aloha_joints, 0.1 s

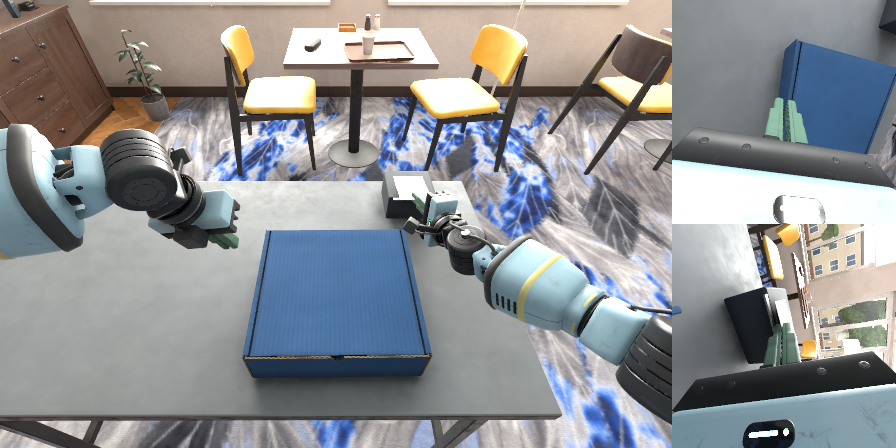R joints 70 28 -71 62 -43 -18 20, 742 -194 92, 95 25 -21, 21 0 98, 0. L joints 105 48 -92 109 75 -67 62, 524 182 186, 30 -20 -93, -6 -98 19, 5. Torso joints 465. Base. Head 0 46. Camera 156 0 605, 70 0 -72, 0 -100 0
[1.826, 0.833, -1.610, 1.897, 1.309, -1.170, 1.078, 0.05, 1.218, 0.482, -1.237, 1.079, -0.742, -0.316, 0.349, 0.00, 0.465, 0.000, 0.000, 0.000, -0.001, 0.798]

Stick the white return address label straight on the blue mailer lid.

[1.825, 0.833, -1.610, 1.897, 1.309, -1.170, 1.078, 0.07, 1.257, 0.500, -1.297, 1.102, -0.702, -0.340, 0.363, 0.00, 0.465, 0.000, 0.000, 0.000, -0.001, 0.797]
